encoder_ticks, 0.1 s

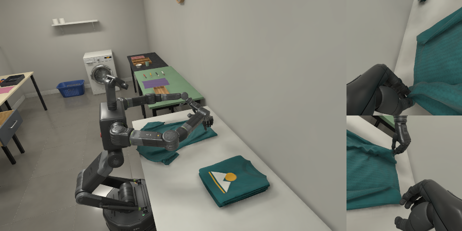R joints 93 32 -75 63 96 -62 -33, 667 -149 951, 13 0 -99, 52 85 7, 25, tips 15 27 124, 21 67 125, 4 66 125, -13 67 122, -27 69 109. L joints 86 22 -73 42 96 -49 -49, 741 164 872, 26 3 -97, -56 82 -13, 2, tips 15 -33 126, 21 -50 125, 3 -50 127, -13 -47 122, -28 -49 110. Torso joints 226. Base. Camera 108 -1335 1817, 22 84 -50, 95 -29 -7
3101,2408,1198,2767,3142,1346,1677,25,15,27,124,21,67,125,4,66,125,-13,67,122,-27,69,109,3024,2300,1213,2525,3136,1485,1492,2,15,-33,126,21,-50,125,3,-50,127,-13,-47,122,-28,-49,110,226,0,0,2048

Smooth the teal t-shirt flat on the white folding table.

3101,2408,1198,2767,3142,1346,1677,24,15,27,124,21,67,125,4,67,126,-13,67,122,-28,69,110,3018,2317,1231,2513,3148,1470,1455,0,16,-46,121,20,-43,123,4,-44,124,-13,-47,122,-28,-49,110,226,0,0,2048
